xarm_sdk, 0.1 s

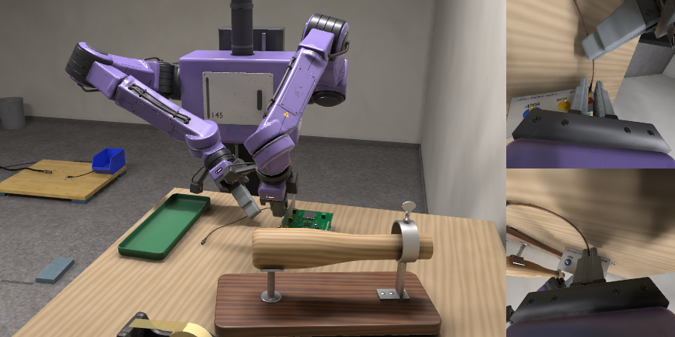R 480 100 30, 43 63 -64, -88 16 -44, 2. L 488 163 47, -52 5 -85, -85 8 52, 15. Camera 1478 274 511, -92 -16 -35, -17 99 -1
right.set_servo_cartesian([479.6, 100.2, 29.7, -145.7, 38.8, -77.1])
right.set_gripper_position(16)
left.set_servo_cartesian([488.3, 162.6, 46.7, 148.5, -0.2, -95.4])
left.set_gripper_position(135)

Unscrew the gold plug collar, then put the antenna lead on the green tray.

right.set_servo_cartesian([478.9, 100.3, 29.9, -145.6, 38.8, -77.1])
right.set_gripper_position(24)
left.set_servo_cartesian([487.9, 162.8, 45.9, 144.3, 0.1, -95.8])
left.set_gripper_position(54)
